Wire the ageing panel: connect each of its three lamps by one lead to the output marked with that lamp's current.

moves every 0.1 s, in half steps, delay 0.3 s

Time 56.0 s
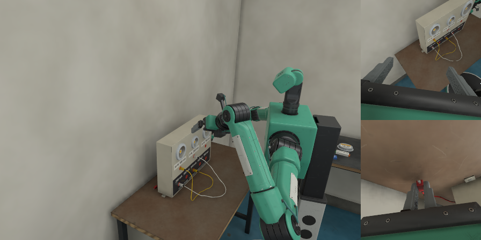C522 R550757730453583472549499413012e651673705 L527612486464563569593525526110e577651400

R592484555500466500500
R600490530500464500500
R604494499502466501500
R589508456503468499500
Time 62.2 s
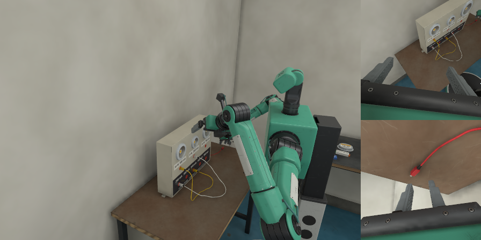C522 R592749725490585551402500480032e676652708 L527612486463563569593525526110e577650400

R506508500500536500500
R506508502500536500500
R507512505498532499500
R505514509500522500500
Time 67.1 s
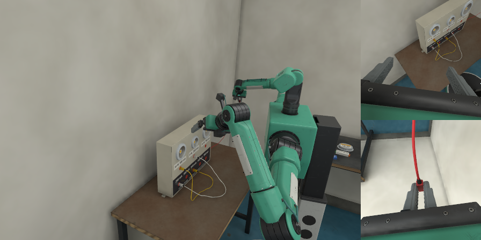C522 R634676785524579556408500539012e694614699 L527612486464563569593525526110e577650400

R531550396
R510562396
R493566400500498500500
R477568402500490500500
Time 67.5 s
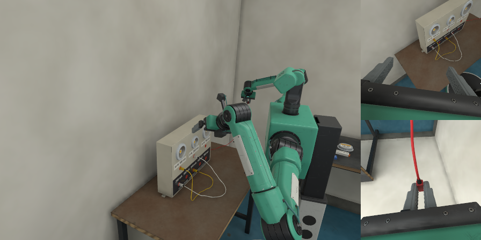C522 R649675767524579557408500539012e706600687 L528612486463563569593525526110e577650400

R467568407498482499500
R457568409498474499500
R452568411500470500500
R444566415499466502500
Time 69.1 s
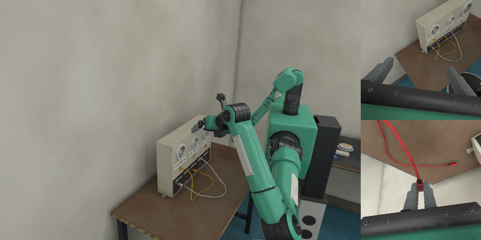C522 R607725696473579555410500456012e688629704 L527612486464563569593525526110e577650400

R413538422497464497500
R413536422495466496500
R414536420494470493500e421586494
R416534420494478493500
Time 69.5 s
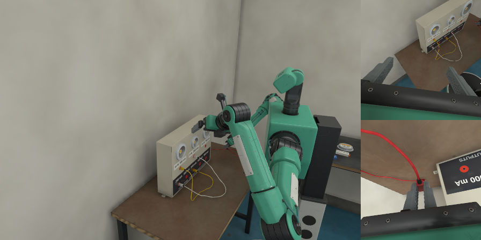C522 R589734680459580543428500431012e677649708 L527612486463563569593525526110e577650400

R415532422496486494500
R421532425495492496500
R426530431
R445522445498500499500e427554468
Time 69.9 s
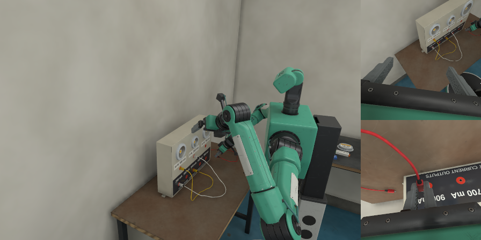C522 R568743661454584530445500416012e660669706 L527612486463563569593525526110e577650400

R460516460
R473510472500500500500
R480506479
R490504492
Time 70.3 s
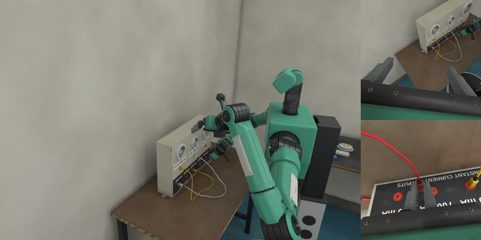C522 R553749647455585528447500415012e642685699 L527612486464563569593525526110e577650400

R499500497
hold
hold
hold
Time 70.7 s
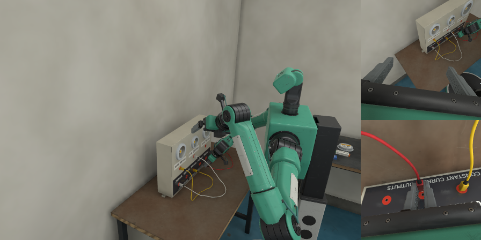C522 R549751644455585528447500415012e636689696 L527612486464563569593525526110e577650400

hold
R501500503
hold
hold
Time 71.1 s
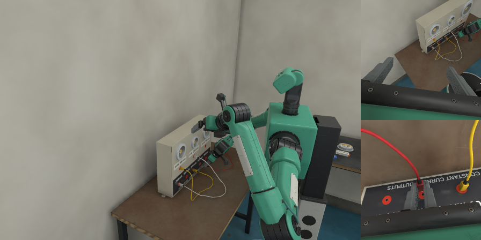C522 R549751644455585528447500415012e636689696 L527612486463563569593525526110e577650400

R504498502
hold
hold
hold
R496500505
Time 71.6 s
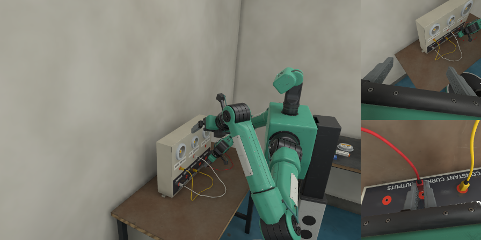C522 R549751644455585528447500415012e636689696 L527612486464563569593525526110e577650400

R491500507
R487498510
R484498513
R484498513
R485498511
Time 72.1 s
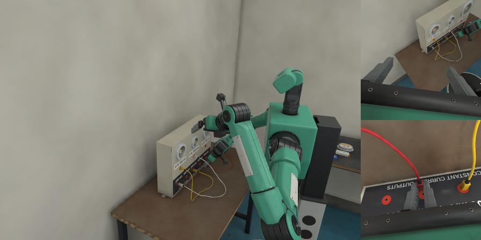C522 R548751644455585528447500415012e636689696 L527612486464563569593525526110e577650400

R481500514
R479498515
R477498519
R472498521
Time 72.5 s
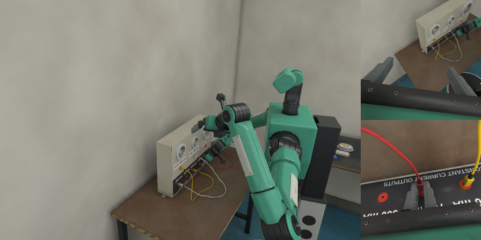C522 R545751647455585528447500415012e635689696 L527612486464563569593525526110e577650400

R477498519
R481498516
R489498511e495494502
R498498506
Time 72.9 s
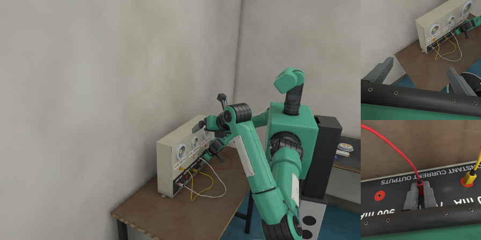C522 R542751648457586527447500415012e633689695 L528612485463563569593525526110e577650400

R498498504
R498498504
hold
hold
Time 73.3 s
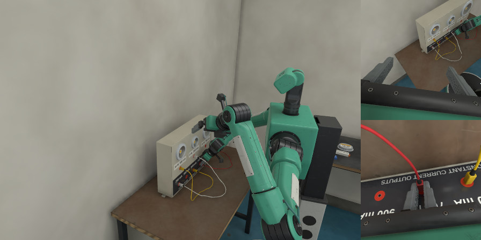C522 R542751648456586527447500415012e633688696 L527612486464563569593525526110e577650400

R502498501
R504498500
hold
R507498499
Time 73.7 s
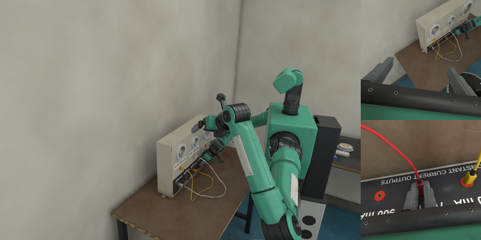C522 R542751648456586527447500415012e633688696 L527612486463563569593525526110e577650400

hold
hold
R507498499501500498520
hold
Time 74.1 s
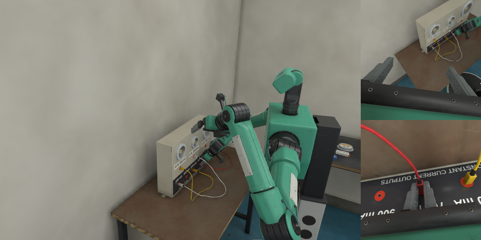C522 R542751648455585527447500415012e634688696 L527612486464563569593525526110e577650400

hold
hold
R506494500
R519480497
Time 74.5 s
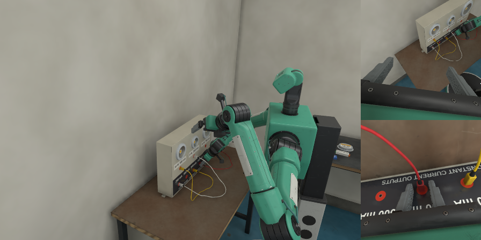C522 R543751648456585528447500415032e634688696 L527612486463563569593525526110e577651400

R538470507499494502500
R559466524499484502500
R572470546499478502500
R571478565501476503500
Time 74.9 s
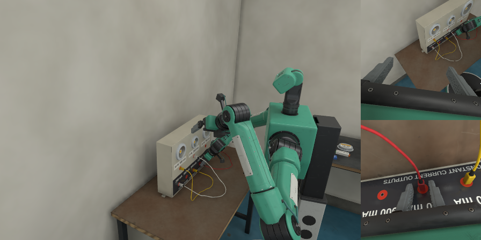C522 R544749648456585528447500415032e634688696 L527612486464563569593525526110e577650400

R564488576501474503500
R557496582502474501500
R551500588502474501500
R547502591499474502500
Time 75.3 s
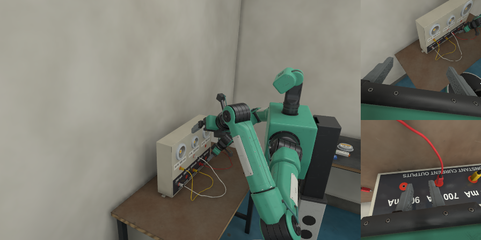C522 R558743657451585521460500408032e652674705 L527612486464563569593525526110e577651400

R540504594499472502500
R533508595499472502500
R520512590501472503500
R509512584501474503500
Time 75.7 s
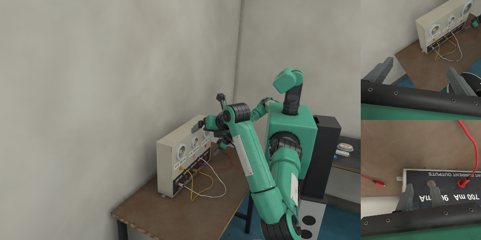C522 R569743675447584511478500402032e671655708 L527612486464563569593525526110e577650400

R501512576501476503500
R488514571501476503500
R476518564499476502500
R467520560499478502500
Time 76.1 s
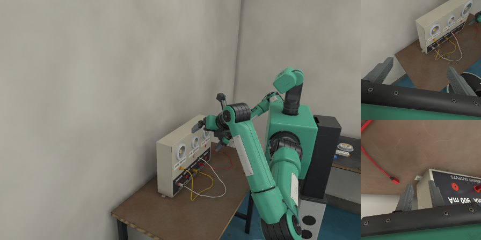C522 R573746694445583500499499400032e678646708 L527612486463563569593525526110e577650400

R457522552501480503500
R452520539501486503500e454540503
R461516527500492500500e461530501
R474510517
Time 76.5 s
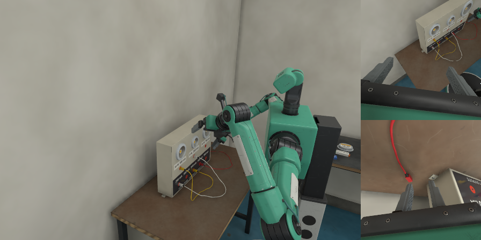C522 R569750709444582490516499401032e674650708 L527612486464563569593525526110e577650400

R489504506
hold
R503498499
hold
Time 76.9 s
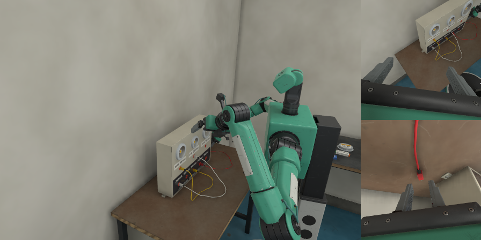C522 R560754716444582486523498403032e666657709 L527612486464563569593525526110e577651400

R499504497
R490514494
R482526491502502501500
R484532491
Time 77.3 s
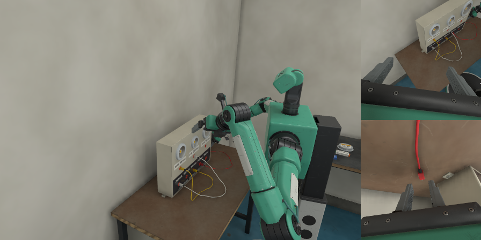C522 R560754716444582486523499403032e666657709 L527612486463563569593525526110e577650400

R491534494500502500500
R497528497
R500520500
hold
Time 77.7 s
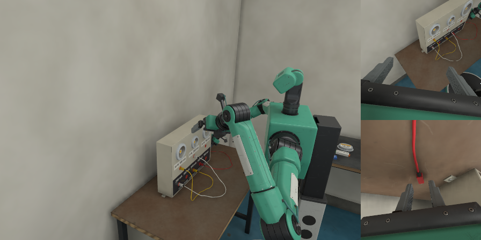C522 R557759715444582487522500402032e662661708 L527612486463563569593525526110e577650400

hold
hold
hold
R503504499500500500490
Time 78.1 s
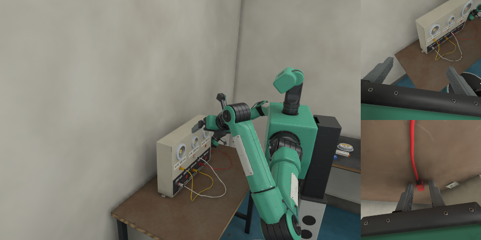C522 R556764714444582487521499402032e661664708 L527612486463563569593525526110e577650400

R503500499502500501468
hold
R499500502
hold
